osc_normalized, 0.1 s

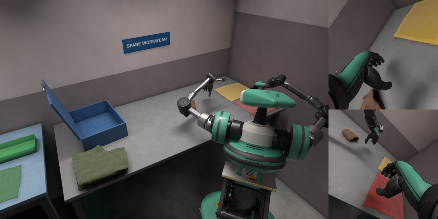R 553 37 203, 12 17 -98, 58 79 21, 46, tips 15 16 125, 21 78 126, 4 77 126, -13 78 121, -27 81 109. L 640 396 112, 2 5 -100, -93 -37 -3, 69, tips 15 -5 124, 21 -89 125, 4 -89 125, -12 -89 122, -27 -90 109. Base. Camera -965 89 1003, 76 35 -55, 39 -92 -4

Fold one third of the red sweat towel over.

[0.002, 0.000, -0.002, 0.001, 0.002, -0.077, 0.24, 0.000, 0.000, 0.000, 0.000, -0.012, 0.000, 0.000, -0.006, 0.000, 0.000, 0.000, 0.000, 0.000, 0.000, 0.000, 0.014, -0.054, -0.005, -0.004, -0.013, -0.060, 0.03, 0.000, -0.025, 0.000, 0.000, 0.023, 0.000, 0.000, 0.023, 0.000, 0.000, 0.029, 0.000, 0.001, 0.020, -0.004, 0.000, 0.000, 0.000]
